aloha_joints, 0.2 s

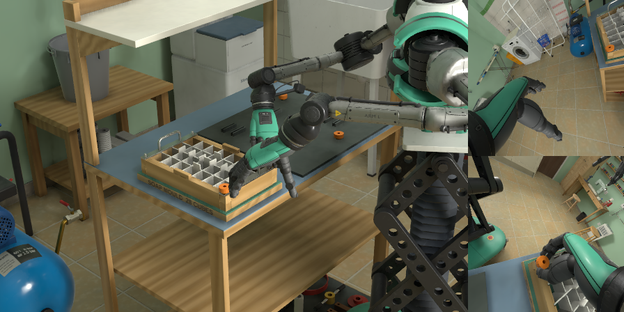R joints 47 28 -61 89 82 -73 -59, 407 2 894, 0 -1 -100, -27 96 -1, 25, tips 16 25 125, 24 65 126, 6 65 126, -10 40 66, -22 39 59. L joints 88 119 -89 129 82 -50 13, 337 450 1068, 0 0 -100, -100 0 0, 96, tips 15 12 123, 21 -106 124, 4 -106 125, -13 -107 122, -28 -104 102. Torso joints 351. Base. Camera 88 1728 1833, 21 -86 -47, -97 -22 -3
[1.541, 2.082, -1.560, 2.251, 1.434, -0.878, 0.221, 1.00, 0.015, 0.012, 0.123, 0.021, -0.106, 0.124, 0.004, -0.106, 0.125, -0.013, -0.107, 0.122, -0.028, -0.104, 0.102, 0.817, 0.480, -1.063, 1.560, 1.428, -1.267, -1.036, 0.26, 0.016, 0.025, 0.125, 0.024, 0.065, 0.126, 0.006, 0.065, 0.126, -0.010, 0.040, 0.066, -0.022, 0.039, 0.059, 0.351, 0.000, 0.000, 0.000]

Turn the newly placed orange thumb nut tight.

[1.541, 2.081, -1.560, 2.249, 1.436, -0.878, 0.219, 1.00, 0.015, 0.012, 0.123, 0.021, -0.106, 0.124, 0.004, -0.106, 0.125, -0.013, -0.107, 0.122, -0.028, -0.104, 0.102, 0.708, 0.582, -1.040, 1.780, 1.118, -1.066, -0.440, 0.08, 0.015, 0.042, 0.120, 0.023, 0.060, 0.124, 0.006, 0.060, 0.123, -0.010, 0.040, 0.063, -0.021, 0.039, 0.056, 0.351, 0.000, 0.000, 0.000]
